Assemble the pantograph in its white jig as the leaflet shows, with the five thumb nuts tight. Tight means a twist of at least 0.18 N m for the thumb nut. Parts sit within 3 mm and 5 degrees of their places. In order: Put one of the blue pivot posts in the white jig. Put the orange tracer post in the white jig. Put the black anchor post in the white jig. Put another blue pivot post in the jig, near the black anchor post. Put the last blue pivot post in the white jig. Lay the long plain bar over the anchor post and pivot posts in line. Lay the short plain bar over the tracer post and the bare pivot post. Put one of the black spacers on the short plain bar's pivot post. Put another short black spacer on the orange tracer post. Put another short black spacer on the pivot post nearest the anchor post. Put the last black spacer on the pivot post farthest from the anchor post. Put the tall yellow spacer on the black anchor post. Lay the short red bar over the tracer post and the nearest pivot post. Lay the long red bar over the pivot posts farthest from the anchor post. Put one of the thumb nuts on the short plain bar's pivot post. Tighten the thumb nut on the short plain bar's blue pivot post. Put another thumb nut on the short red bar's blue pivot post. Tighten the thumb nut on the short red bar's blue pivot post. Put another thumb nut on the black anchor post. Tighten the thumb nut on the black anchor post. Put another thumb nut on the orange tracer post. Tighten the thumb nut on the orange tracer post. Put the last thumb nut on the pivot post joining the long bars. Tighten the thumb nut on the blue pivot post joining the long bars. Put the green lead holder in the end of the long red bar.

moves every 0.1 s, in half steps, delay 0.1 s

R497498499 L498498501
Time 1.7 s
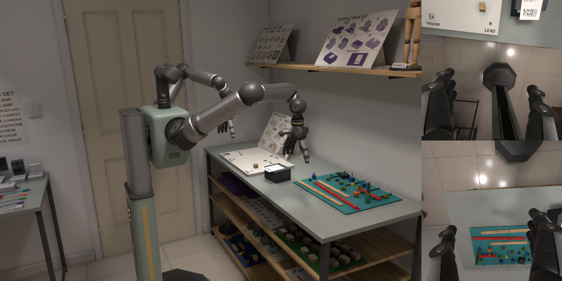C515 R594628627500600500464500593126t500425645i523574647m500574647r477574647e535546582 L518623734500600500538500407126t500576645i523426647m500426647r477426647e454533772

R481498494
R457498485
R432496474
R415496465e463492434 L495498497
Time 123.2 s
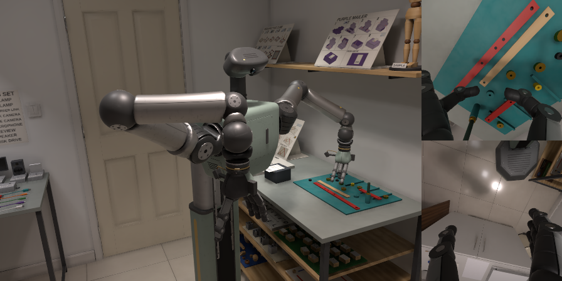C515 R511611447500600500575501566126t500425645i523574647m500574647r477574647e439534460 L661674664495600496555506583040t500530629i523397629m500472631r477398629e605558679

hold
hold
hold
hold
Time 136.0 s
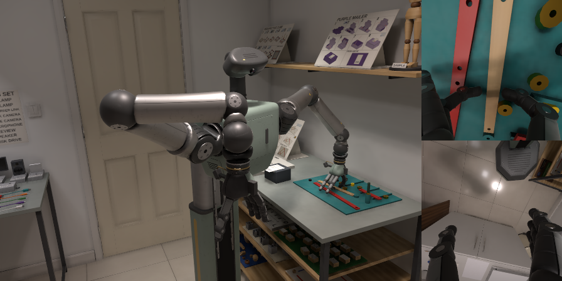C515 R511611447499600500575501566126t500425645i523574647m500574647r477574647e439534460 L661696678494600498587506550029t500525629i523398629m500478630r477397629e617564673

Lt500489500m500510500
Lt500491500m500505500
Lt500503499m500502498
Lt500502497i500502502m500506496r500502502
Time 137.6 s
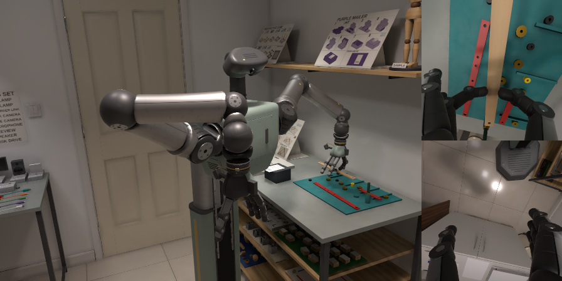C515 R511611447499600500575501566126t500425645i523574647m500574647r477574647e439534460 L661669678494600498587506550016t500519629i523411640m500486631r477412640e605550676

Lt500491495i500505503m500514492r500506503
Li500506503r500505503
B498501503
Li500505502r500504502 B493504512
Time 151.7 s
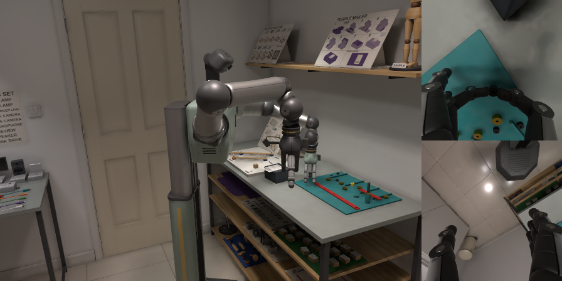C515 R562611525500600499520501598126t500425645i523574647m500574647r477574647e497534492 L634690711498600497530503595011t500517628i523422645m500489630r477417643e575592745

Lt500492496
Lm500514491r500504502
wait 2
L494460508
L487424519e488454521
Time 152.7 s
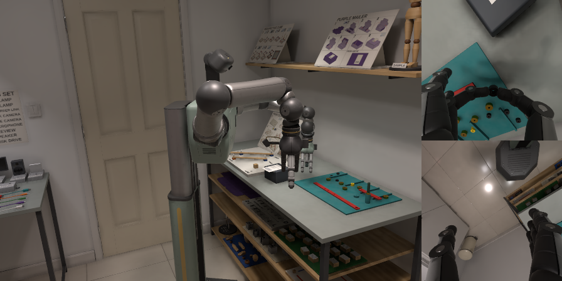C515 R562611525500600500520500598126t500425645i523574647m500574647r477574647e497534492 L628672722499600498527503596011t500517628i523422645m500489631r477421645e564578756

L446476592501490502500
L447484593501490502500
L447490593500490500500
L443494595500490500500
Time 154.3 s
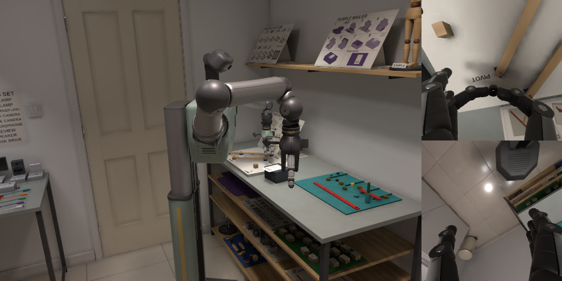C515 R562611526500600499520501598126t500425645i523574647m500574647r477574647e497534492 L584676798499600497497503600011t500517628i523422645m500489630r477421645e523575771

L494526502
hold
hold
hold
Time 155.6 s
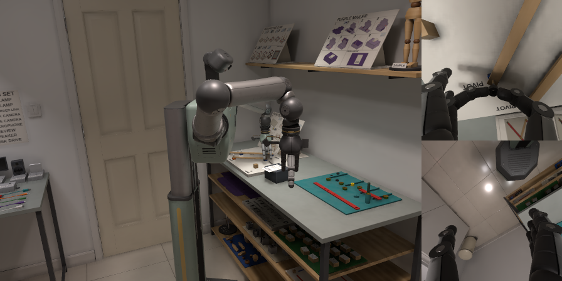C515 R562611526500600499520501598126t500425645i523574647m500574647r477574647e497534492 L582682800499600497497503600011t500517628i523422645m500489630r477421645e525576770

L497504499499498498500
L497504497
L497506497
L497506499
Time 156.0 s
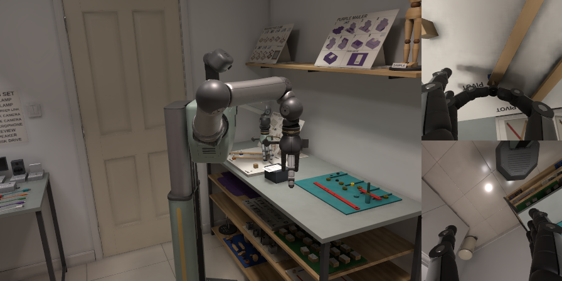C515 R562611526500600499520501598126t500425645i523574647m500574647r477574647e497534492 L582683800500600497496503600011t500517628i523422645m500489630r477421645e525576770

L497506499
hold
hold
hold
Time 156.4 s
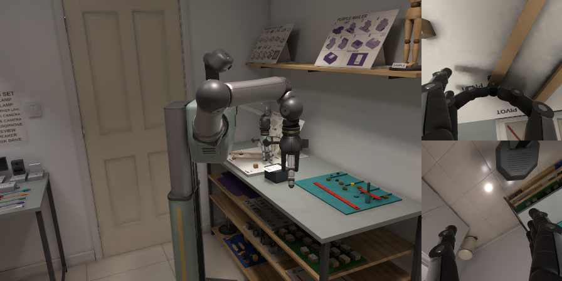C515 R562611526500600499520501598126t500425645i523574647m500574647r477574647e497534492 L582684800499600497496503600011t500517628i523422645m500489630r477421645e526577770

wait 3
L498496501
hold
L497498499
hold
hold
L497504499
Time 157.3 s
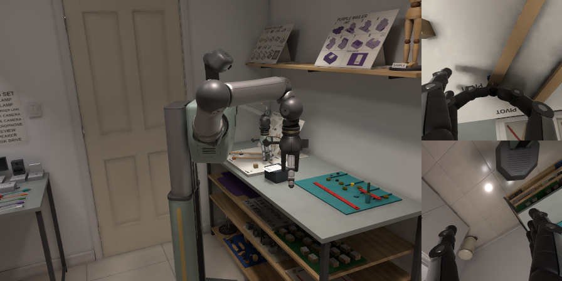C515 R562611526500600499520501598126t500425645i523574647m500574647r477574647e497534492 L582684800500600497496503600011t500517628i523422645m500489630r477421645e526577770

L497512499
L497516499
L497514499
L497508499
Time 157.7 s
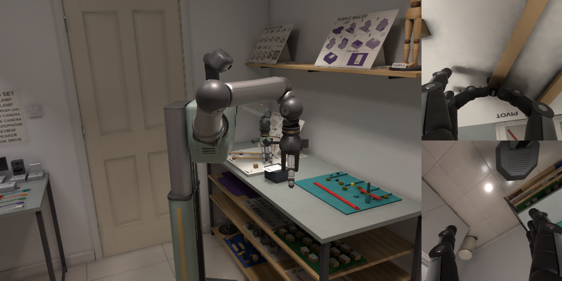C515 R562611526500600499520501598126t500425645i523574647m500574647r477574647e497534492 L582688800499600497496503600011t500517628i523422645m500489630r477421645e527577770

Lt500494497m500511493r500501500
Lt500498499m500504498
L497496499t500501500m500500501r500499500
Lm500499500r500499500
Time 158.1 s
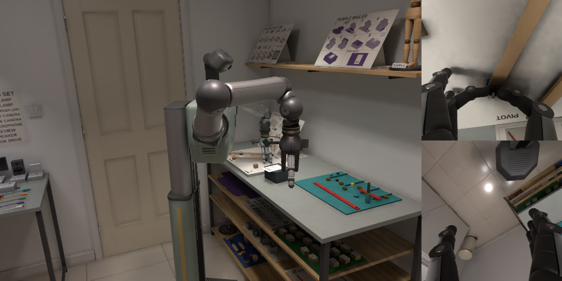C515 R562611526500600499520501598126t500425645i523574647m500574647r477574647e497534492 L582688800500600497496503600012t500518628i523422645m500488631r477422645e527577770

Lt500501500
Lt500501500m500499499
Lt500503500m500497499
Lt500508500i500492496m500491499r500493496
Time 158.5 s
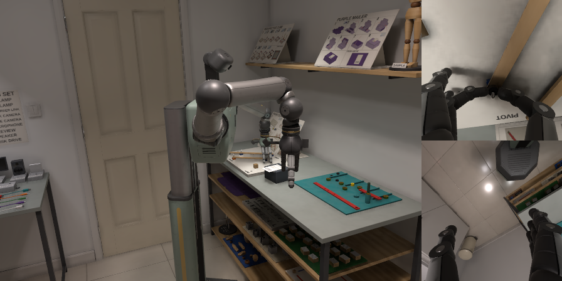C515 R562611526500600499520501598126t500425645i523574647m500574647r477574647e497534492 L582688800500600497496503600015t500519628i523422645m500487631r477421645e527577770

Lt500509501i500486493m500490500r500487492
Lt500505500i500486492r500483489
Lt500501500i500487491r500487491
Lt500499500i500488491r500489492
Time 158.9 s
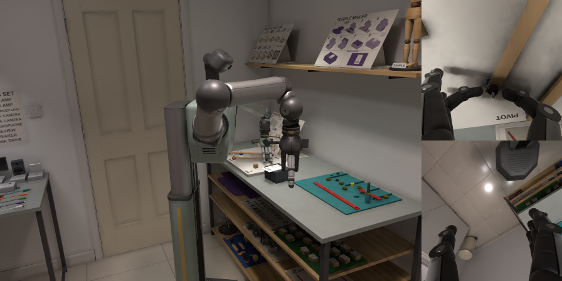C515 R562611526500600499520501598126t500425645i523574647m500574647r477574647e497534492 L582688800500600497496503600031t500526628i523408637m500477631r477406636e527577770

L499494498r500492494
L497480499t500501501m500498500
L497462499i500497497
L497452499i500498498r500499499
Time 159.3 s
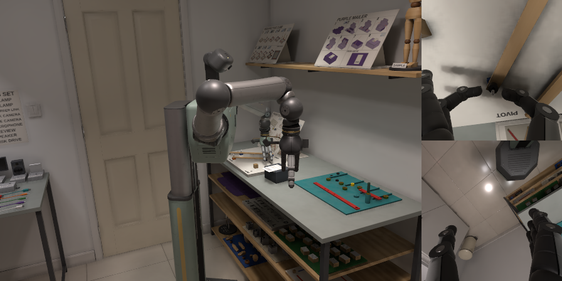C515 R563611526500600499520501598126t500425645i523574647m500574647r477574647e497534492 L582684800500600497496503600033t500526629i523399631m500476631r477398630e525576770

L497452499
L497470499
hold
L499498498
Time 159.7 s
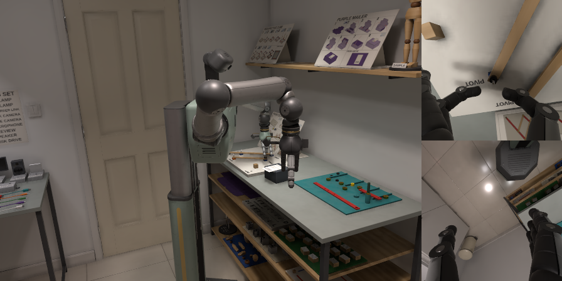C515 R562611526500600499520501598126t500425645i523574647m500574647r477574647e497534492 L582678800500600497496503600034t500526629i523398629m500475631r477398629e523575771

hold
hold
B500500493
B501501482
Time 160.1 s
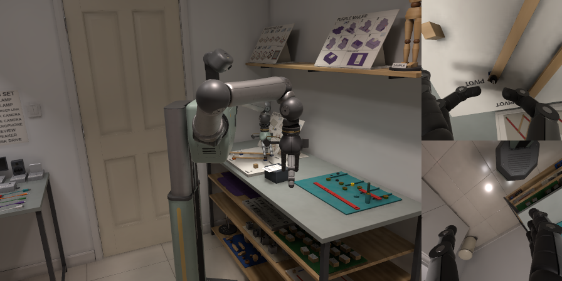C515 R562611525500600499520501598126t500425645i523574647m500574647r477574647e497534492 L583678800499600497496503600034t500526629i523398629m500475631r477398629e524575770

B501502469
B502503457
B502503446
B502504437
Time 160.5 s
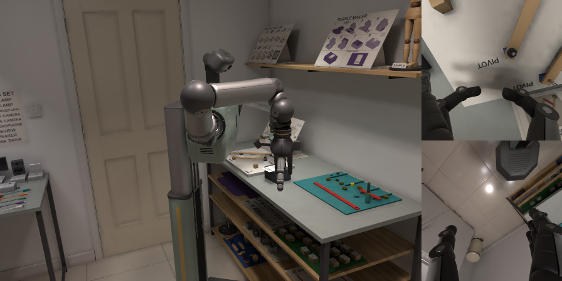C515 R549611518500600499532501595126t500425645i523574647m500574647r477574647e481534493 L604678787499600497509503600034t500526629i523398629m500475631r477398629e542575765

B503504430
B503505426
B503505424
B503504423
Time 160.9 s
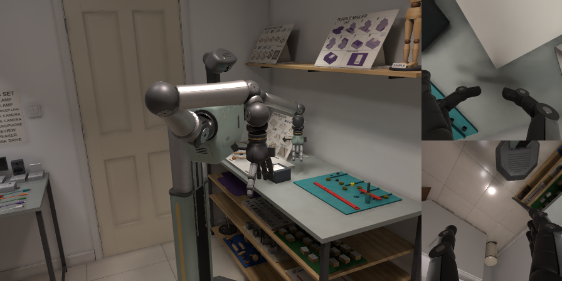C515 R525611508500600500552501585126t500425645i523574647m500574647r477574647e453534499 L637678760498600497530503595034t500526629i523398629m500475631r477398629e572575752

B503504425
B503504431
B502504438
B502503447
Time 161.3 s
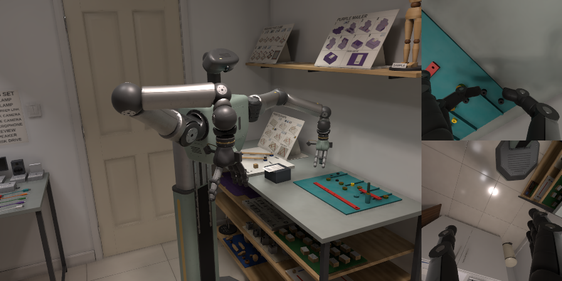C515 R503611504500600500567500574126t500425645i523574647m500574647r477574647e433534508 L661678730498600498547503588034t500526629i523398629m500475631r477397629e592575737

B502503458
B501502469
B500501482
hold
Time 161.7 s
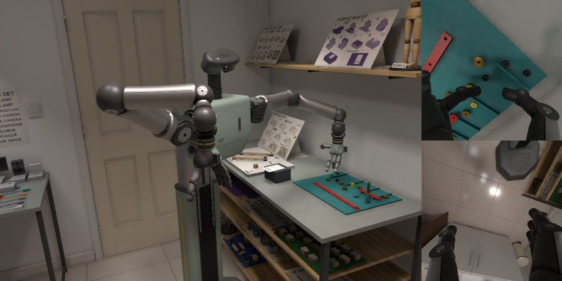C515 R489611504500600500576501566126t500425645i523574647m500574647r477574647e417534518 L672678709497600498558503582034t500526629i523398629m500475631r477397629e607575722

hold
hold
hold
L494524489500498500500t500498500m500501500
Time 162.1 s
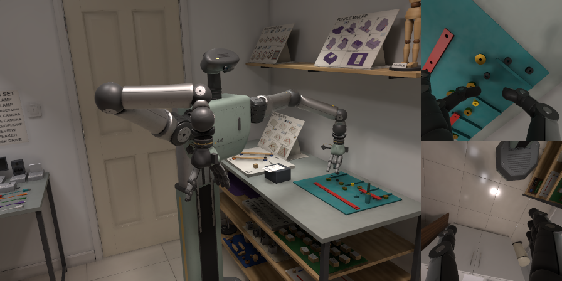C515 R489611504499600500576501565126t500425645i523574647m500574647r477574647e417534518 L672678709498600498558503582034t500526629i523398629m500475631r477397629e608575722

L493548479500494500500t500498499m500502499
L493552479500494500500t500496499i500502502m500506498r500504503
L494538483499496498500t500499500i500499500m500501500r500500499
L493520492t500498499i500501501m500503499r500501501
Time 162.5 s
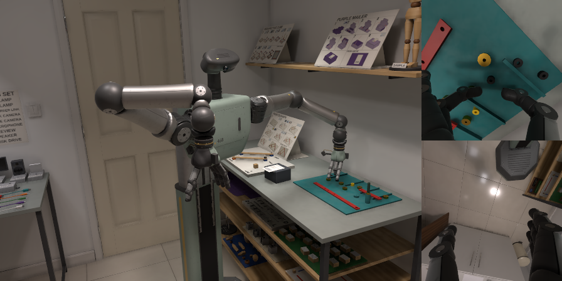C515 R489611504499600500576501565126t500425645i523574647m500574647r477574647e417534518 L672688705498600498555503584028t500524628i523398630m500479630r477400631e610577719

L495504497500498500500t500501500i500499499m500498501r500497498
hold
Lt500501501
hold
hold
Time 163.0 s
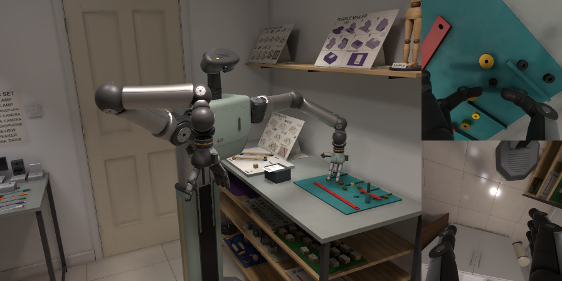C515 R489611504499600500576501566126t500425645i523574647m500574647r477574647e417534518 L671689705498600498554503584030t500524629i523398629m500477630r477397629e611577719

hold
L499498498
hold
hold
hold
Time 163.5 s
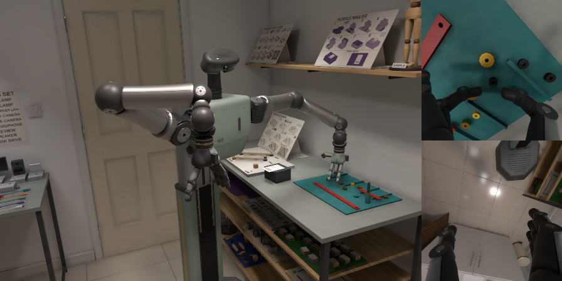C515 R489611504499600500576501565126t500425645i523574647m500574647r477574647e417534518 L671689705498600498554503584030t500525629i523398629m500477630r477397629e611577719

L496514501
L494528502
L496532501
L498524501501502497500
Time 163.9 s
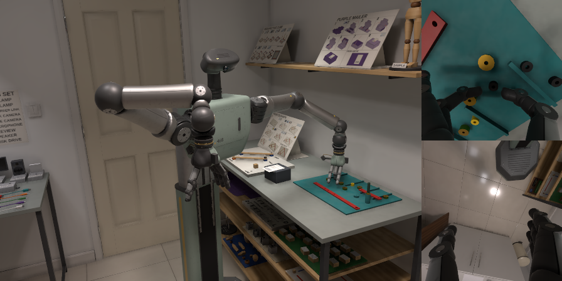C515 R489611504499600500576501565126t500425645i523574647m500574647r477574647e417534518 L671693705498600498554503584030t500524629i523398629m500477630r477397629e612578717

L497514499
L496504501
L496500501
hold
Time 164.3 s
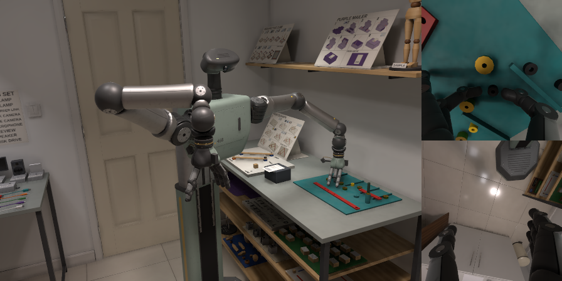C515 R489611504500600500576501565126t500425645i523574647m500574647r477574647e417534518 L671696705499600499555502584030t500524629i523398629m500477630r477397629e613579716

Lt500498500m500502500
Lt500494500m500505500
Lt500491500m500508500
Lt500489500m500511500
Lt500500499i500501501m500502499r500501501
Lt500497498i500503503m500508496r500503503
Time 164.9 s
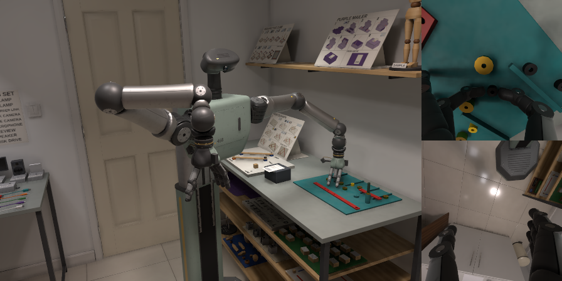C515 R489611504499600500576501566126t500425645i523574647m500574647r477574647e417534518 L671696705499600499555502584015t500517629i523398629m500485631r477397629e613579716

Lt500493495i500506505m500514491r500506505
Lt500490495i500506505m500517490r500508506
L498498501t500490495i500506505m500514492r500507505
Lt500489495i500506505m500516491r500506505
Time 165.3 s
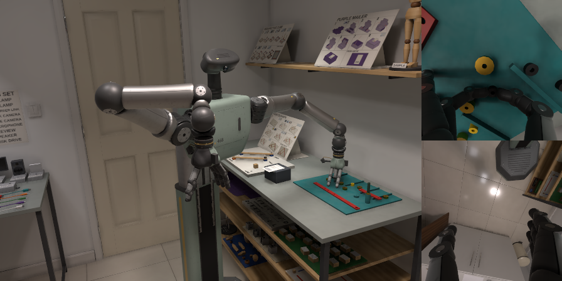C515 R489611504499600500576501565126t500425645i523574647m500574647r477574647e417534518 L671696705499600498555502584012t500516627i523402633m500487629r477403634e613579716

Lt500489495i500506505m500517491r500507505
L498490501t500489494i500507505m500518490
L498478501t500489494r500507505
L498462501i500505503r500507504
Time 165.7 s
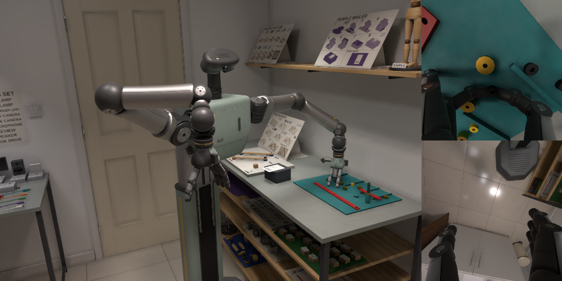C515 R489611504499600500576501565126t500425645i523574647m500574647r477574647e417534518 L671696705498600498555502584011t500516628i523406637m500487630r477407637e613579717

L498446501500500500500i500505503r500507504
L498436501i500506503
L497434499i500506503r500506503
L497444499
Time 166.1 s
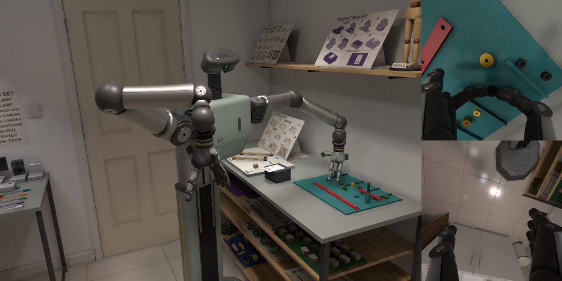C515 R489611504499600500576501566126t500425645i523574647m500574647r477574647e417534518 L671684705499600498555502584011t500516628i523415642m500487630r477416642e608575721

L498458501i500505502r500505502
L498476501i500505502r500504502
hold
hold
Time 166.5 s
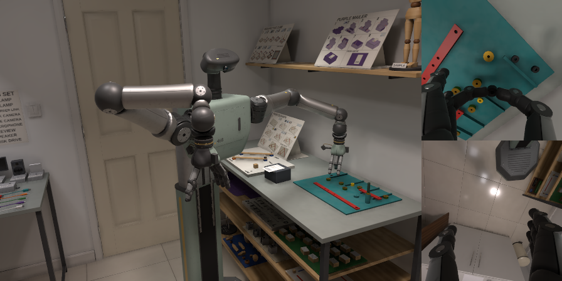C515 R489611504499600500576501565126t500425645i523574647m500574647r477574647e417534518 L671677705498600498555503584011t500516628i523420644m500487630r477421645e607574722

hold
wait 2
L496498499
hold
hold
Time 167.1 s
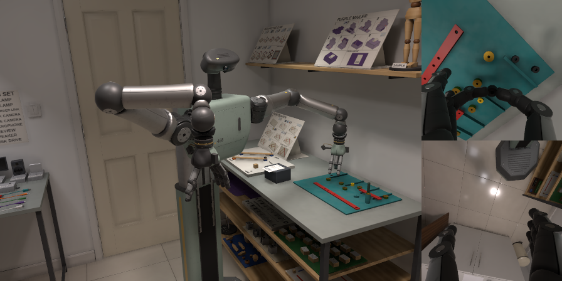C515 R489611504499600500576501565126t500425645i523574647m500574647r477574647e417534518 L671677705498600498555503584011t500516628i523421644m500487630r477422645e607574722

hold
B499500503
B496500511
B491500524
B487500538
